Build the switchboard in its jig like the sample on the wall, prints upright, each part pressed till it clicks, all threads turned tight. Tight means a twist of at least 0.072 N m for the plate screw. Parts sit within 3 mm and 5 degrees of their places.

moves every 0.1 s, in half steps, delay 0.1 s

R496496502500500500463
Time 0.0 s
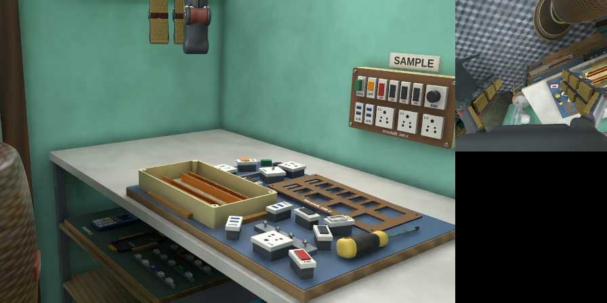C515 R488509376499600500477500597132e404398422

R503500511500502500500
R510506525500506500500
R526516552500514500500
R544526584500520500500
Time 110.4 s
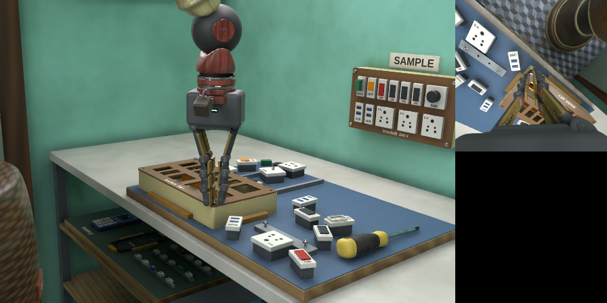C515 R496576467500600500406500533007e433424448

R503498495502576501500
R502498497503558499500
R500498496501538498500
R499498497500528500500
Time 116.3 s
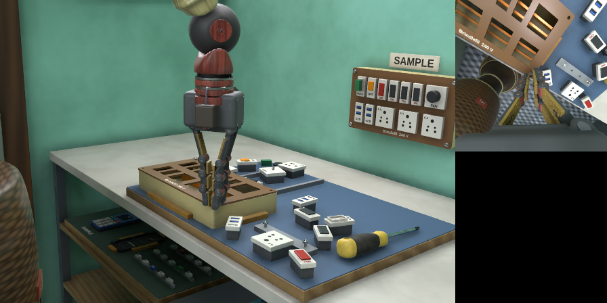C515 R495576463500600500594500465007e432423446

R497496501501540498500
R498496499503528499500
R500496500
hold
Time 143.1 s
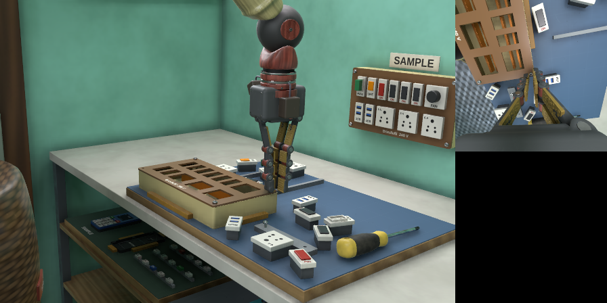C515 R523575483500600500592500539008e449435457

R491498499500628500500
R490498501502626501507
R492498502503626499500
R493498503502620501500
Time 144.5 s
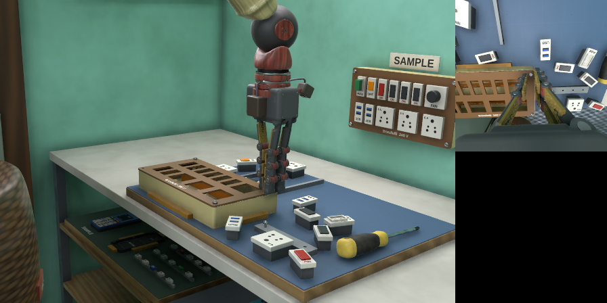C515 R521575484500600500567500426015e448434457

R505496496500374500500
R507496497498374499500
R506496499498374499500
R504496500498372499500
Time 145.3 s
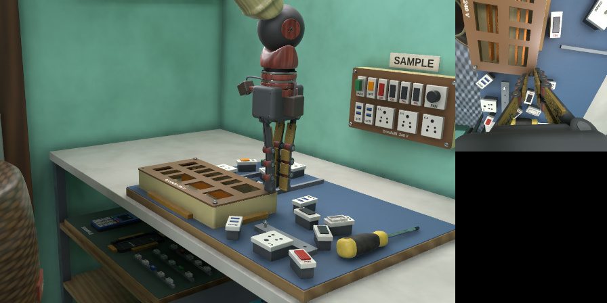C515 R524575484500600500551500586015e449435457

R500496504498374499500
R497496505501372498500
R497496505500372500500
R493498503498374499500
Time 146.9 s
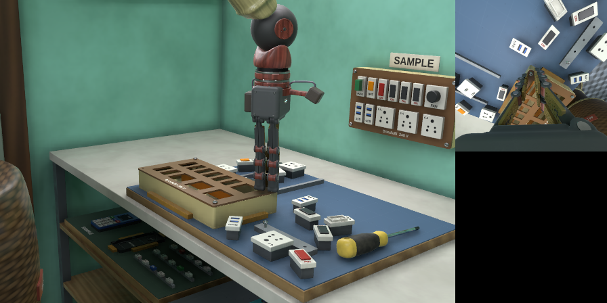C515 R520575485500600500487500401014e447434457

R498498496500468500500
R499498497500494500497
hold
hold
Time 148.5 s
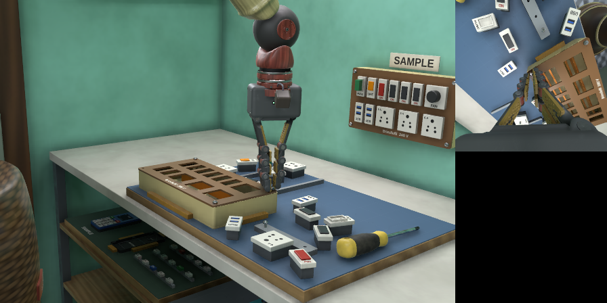C515 R522575487500600500400500508008e449435458

R504498493502628501500
R504498493503626499500
R503498492502626501500
R501498491500628500500
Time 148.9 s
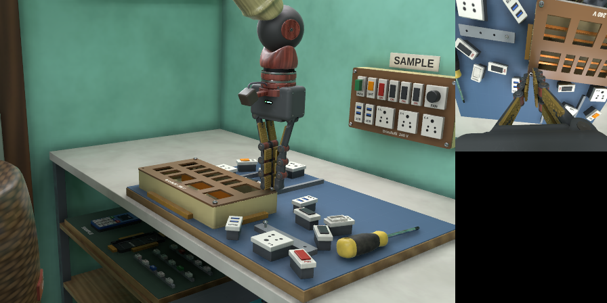C515 R523575486500600500435500576008e449435458

R499498490500628500500
R497498489503626499500
R496498491503626499500
R494498491502626501500
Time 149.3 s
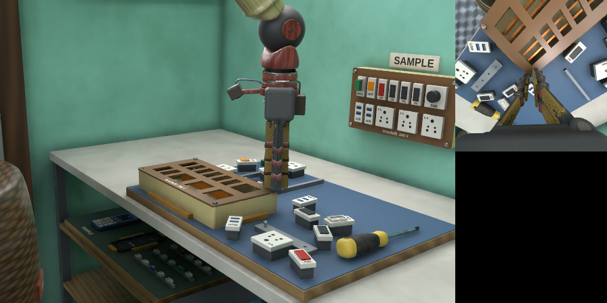C515 R524575485500600500528499596008e449435457

R493498493502628501500
R492498495502628501500
R492498495502626501500
R490498496502626501500
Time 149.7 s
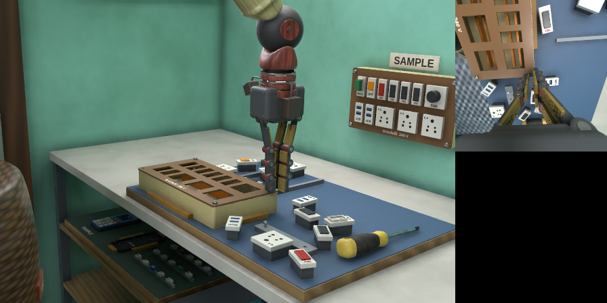C515 R523575483501600500587499549008e449435457

R491498499502628501500
R490498501502628501507
R492498502502626501500
R493498503502618501500
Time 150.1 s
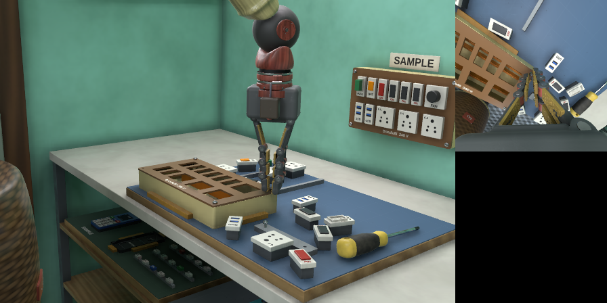C515 R521575483501600500593499463008e448434457

R494498501502578501500
hold
R499498497500506500500
hold
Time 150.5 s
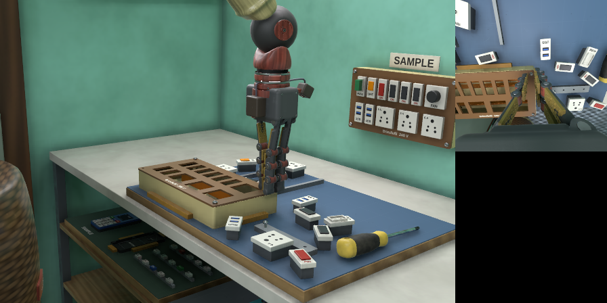C515 R520576484500600500559500419015e448434457

hold
hold
hold
R500496496500450500500
R503496495500402500500
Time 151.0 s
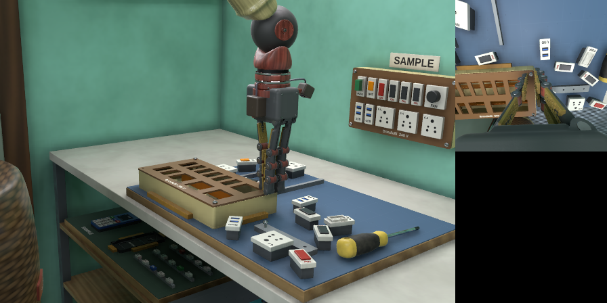C515 R521575484500600500567500426015e448434457

R504496493500376500500
R506496494500374500500
R505496496498372499500
R506496499498372499500
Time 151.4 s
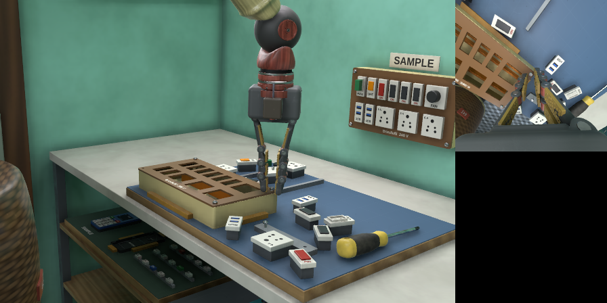C515 R522575483500600500600500492015e448434457

R506496502498372499500
R505496503500374500500
R503496502500374500500
R502496504500372500500
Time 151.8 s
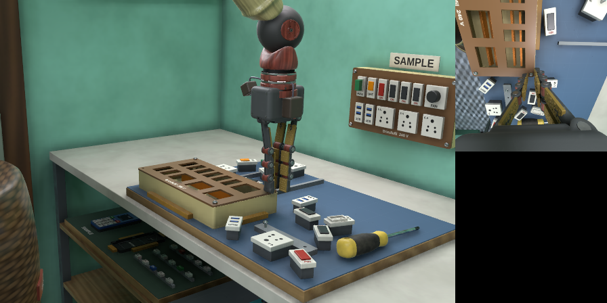C515 R523575484500600500569500573015e449435457

R501496506498372499500
R498496506498374499500
R497496505500374500500
R498496503500372500500
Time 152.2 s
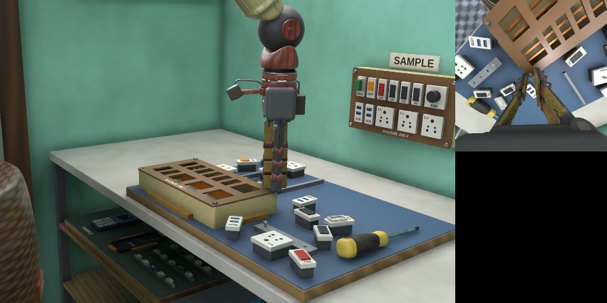C515 R523575486500600500476500597015e449435458

R496496502500372500500
R493496503498374499500
R492496502498374499500
R492498502500372500500
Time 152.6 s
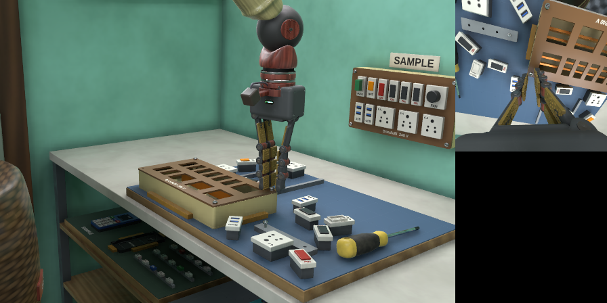C515 R523575487500600500415500553015e449435458

R491498499500372500500
R490498496500374500500
R492496495499374497500
R493496493499372497500
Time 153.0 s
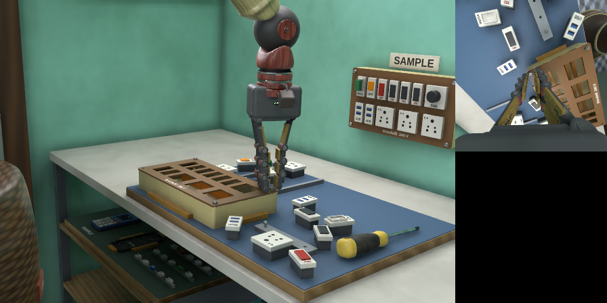C515 R521575487500600500410500457015e448434458

R493496493498372499500
R494498491497374501493
R496498491500374500500
R496498491500380500500
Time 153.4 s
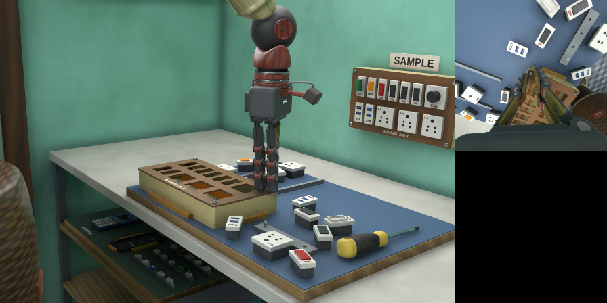C515 R520575486500600500465500406015e448434458

R497498493500422500500
R498498496500468500500
R498498499500494500500
hold
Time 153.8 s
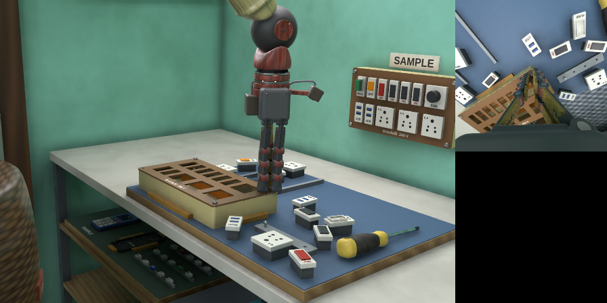C515 R520576485500600500511500401008e448434457

R498498499500500500497
R498498499500500500507
hold
hold
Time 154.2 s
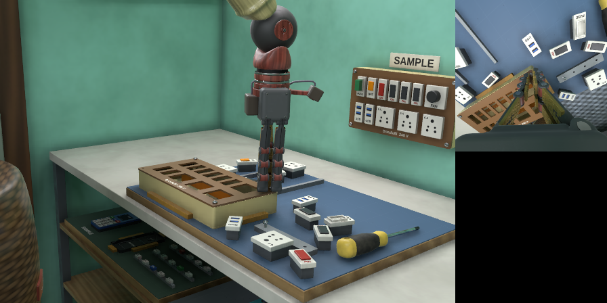C515 R520576485500600500511500401008e448434457

R499498502500550500500
R500498504503600499500
R501498506503626499500
R502498504503626499500
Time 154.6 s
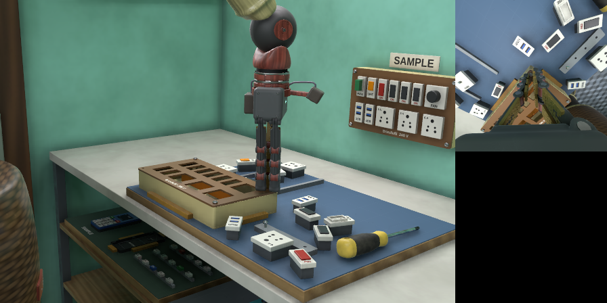C515 R520576486501600500458500409008e448434458

R503498502502626501500
R503496502502628501500
R504496500502628501500
R506496499503628499500
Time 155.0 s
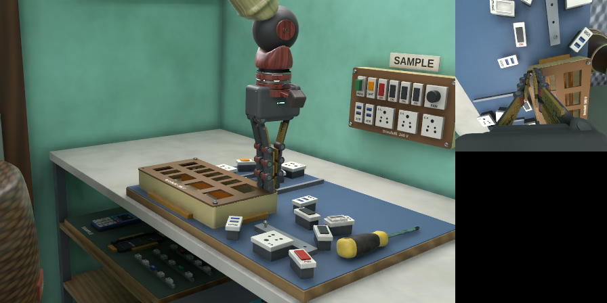C515 R521576487500600499406500465008e448435458

R507496497503626499500
R505496496503626499500
R506496494502628501500
R504496493502628501500
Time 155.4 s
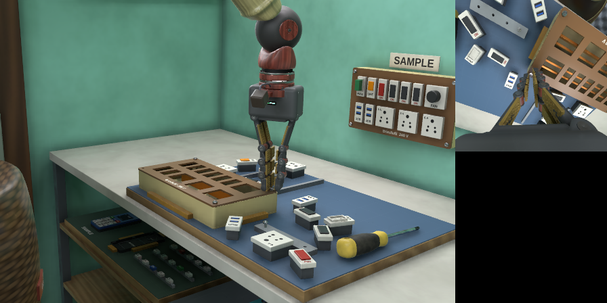C515 R523576487500600500413500550008e449435458

R503496492502628501500
R501496491500626500500
R499496490500626500500
R499496490500626500500
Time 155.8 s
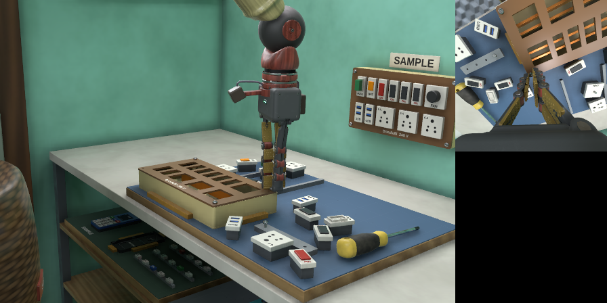C515 R524576485500600500484500599008e450435458

R496496491503628499500
R494496491503628499500
R494496491502628501500
R493496493501626503500
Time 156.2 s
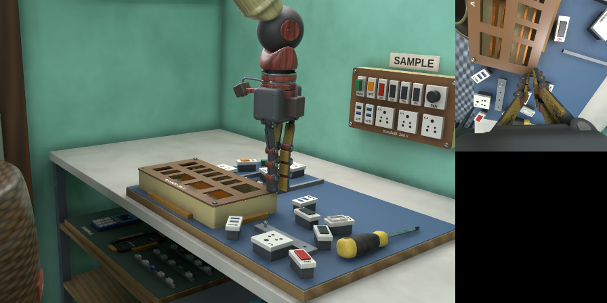C515 R523576484501600500567499574008e449435457

R492496495502626501500
R490496496500628500500
R491496499500628500500
R491496499502628501510
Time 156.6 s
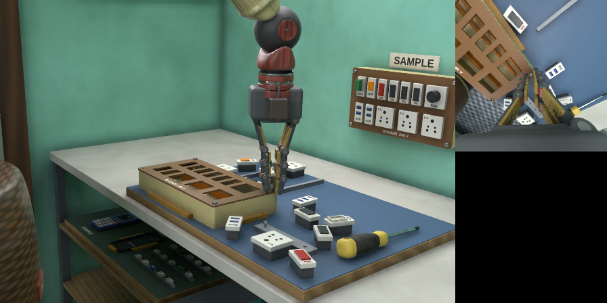C515 R522576483500600500599500484008e448434457

R492496502502626501507
R492496502502618501500
R494496501502578501500
hold
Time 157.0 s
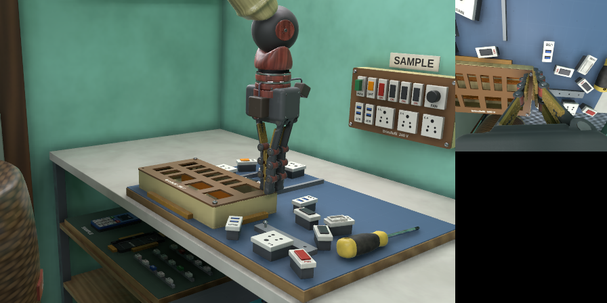C515 R521575484500600500561500420012e448434457

R499498497500506500500
hold
hold
hold
hold
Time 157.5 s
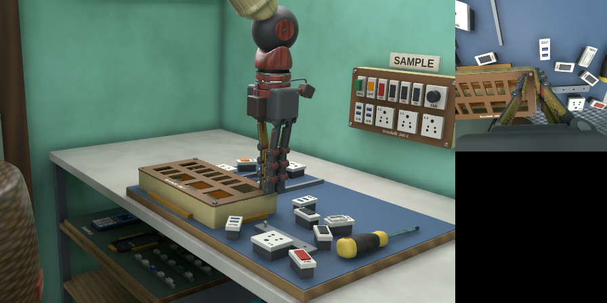C515 R521576484500600500558500419015e448434457

R500496496500452500500
R502496494500402500500
R504496493500374500500
R505496496499372497500
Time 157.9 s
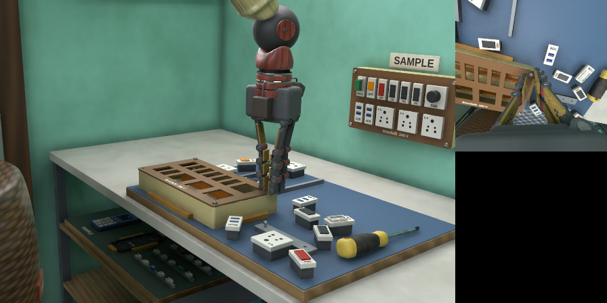C515 R521575484500600500587500450015e448434457

R507496497499372497500
R506496499498374499500
R506496499500374500500
R506496502500374500500
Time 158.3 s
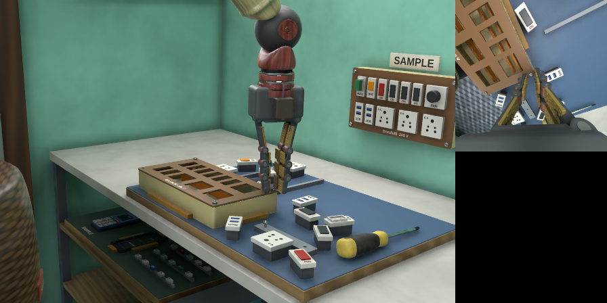C515 R523575483501600500593500536015e449434457

R505496503498372499500
R502496504498372499500
R500496504498372499500
R498496506498374499500
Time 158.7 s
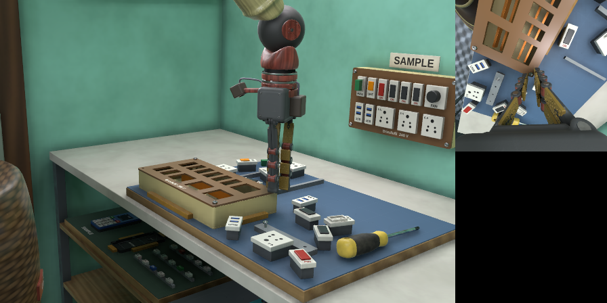C515 R524575485500600500531500595015e449435457

R498496506498374499500
R497496505500374500500
R495496504500372500500
R493498503498372499500
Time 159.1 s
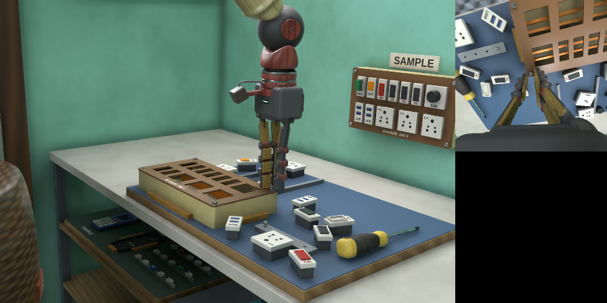C515 R523575486500600500446500584015e449435458

R492498502498372499500
R491496499498374499500
R491496499500374500500
R490496496500374500500
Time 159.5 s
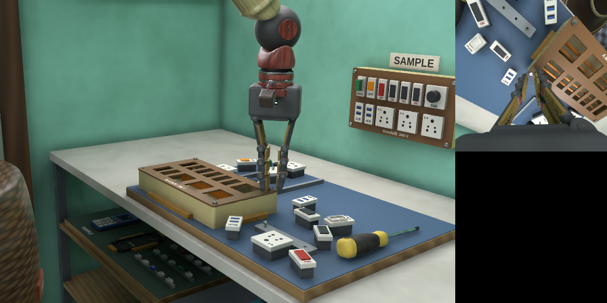C515 R522575487500600500400500501015e449435458

R492498495498372499500
R493496493498372499500
R493496493498372499500
R494496491500374500493
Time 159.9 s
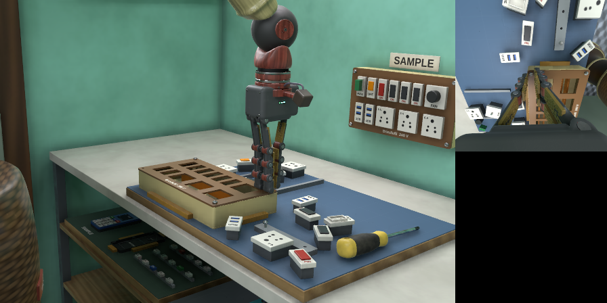C515 R521575486500600500428500430015e448434458

R496498491500374500500
R496500491500382500500
R497500493498422499500
R498498496500468500500
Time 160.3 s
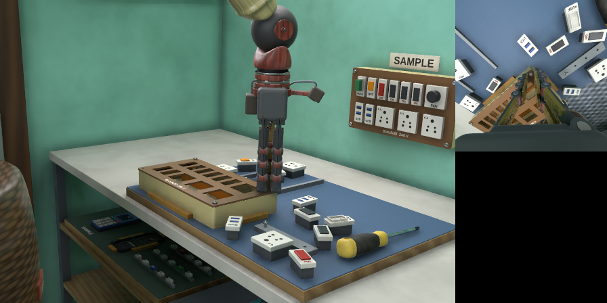C515 R520576485500600500507500400009e448434457

R498496499500494500500
hold
R498496499501500498497
hold
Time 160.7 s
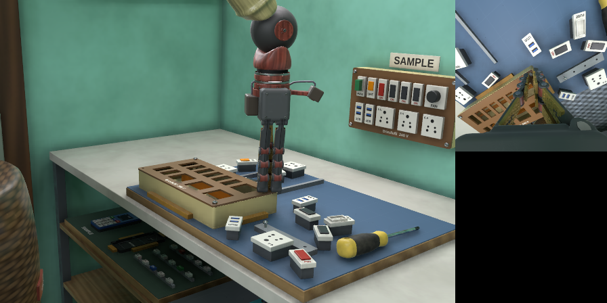C515 R520576485500600500510500401008e448434457

hold
R499496502500550500500
R500496504502598501500
R501496506502624501500
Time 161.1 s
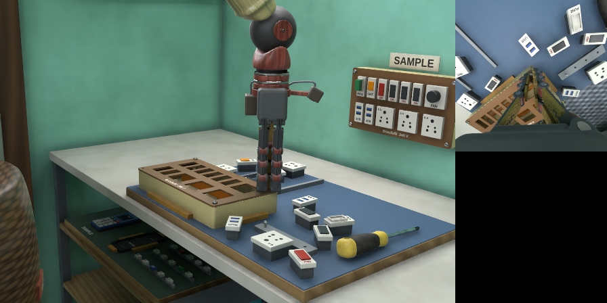C515 R520576485501600500489500401007e447434457

R502496504502626501500
R503496502502628501500
R503496502502628501500
R504496500502628501500
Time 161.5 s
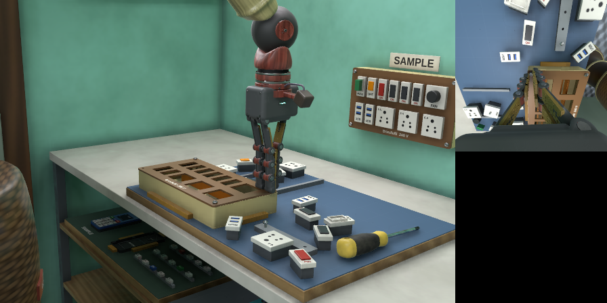C515 R521576487500600500411500455007e448435458

R506496499503628499500
R507496497503626499500
R505496496502626501500
R506496494502628501500
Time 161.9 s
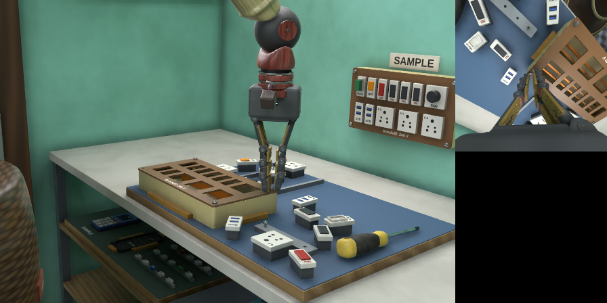C515 R523576487500600500408500540007e449435458

R504496493502628501500
R503496492501626498500
R501496491500626500500
R499496490502628501500
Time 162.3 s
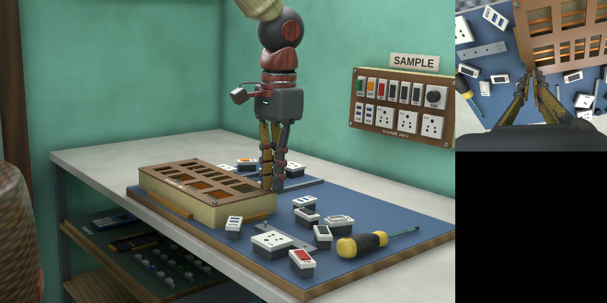C515 R524576486500600500473500596007e450435458

R499496490502628501500
R496494491503626499500
R496494491501626498500
R494494491500628500500
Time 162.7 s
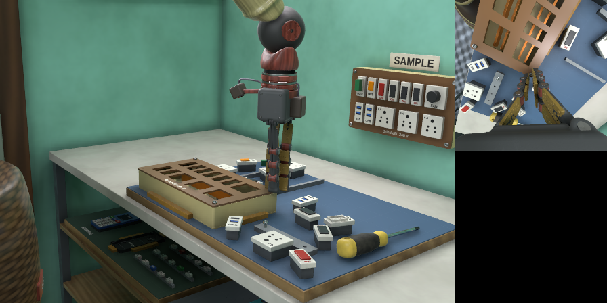C515 R523576484500600500558500582007e449435457

R493494493502628501500
R492494495502628501500
R492494497503626499500
R491496499502626501500
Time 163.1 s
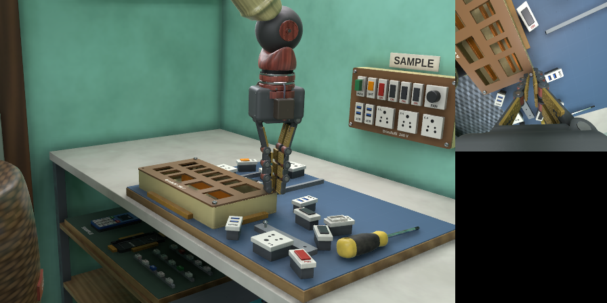C515 R522576483500600500600500507007e449434457

R491496499502628501508
R492496502502628501500
R493494503503620499500
R494494501501578498500
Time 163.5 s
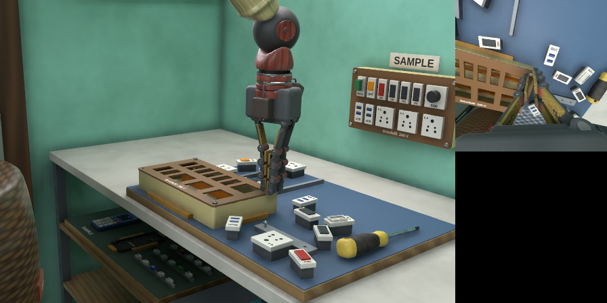C515 R521576484500600500576500435009e448434457

R496498500500532500500
hold
R499498497
hold
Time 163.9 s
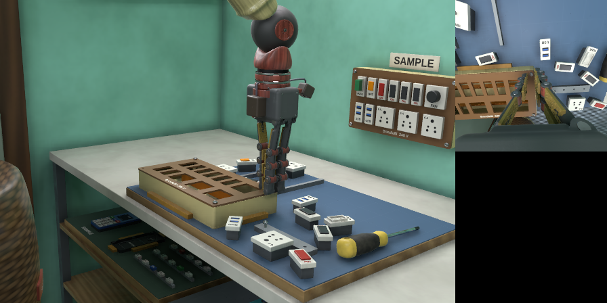C515 R521575484500600500558500419016e448434457

hold
hold
R500496496500454500500
R503496495500408500500
R504496493498382499500
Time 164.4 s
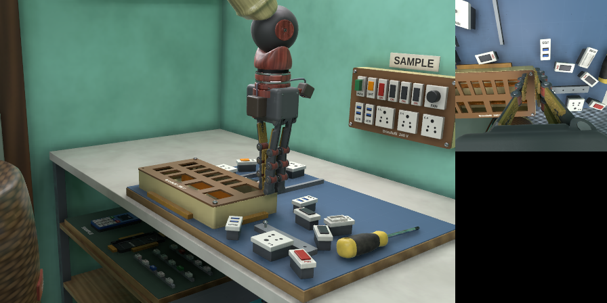C515 R521575484500600500573500432015e448434457

R503496495498380499500
R504496498500380500500
R506496499500380500500
R506498499500380500500
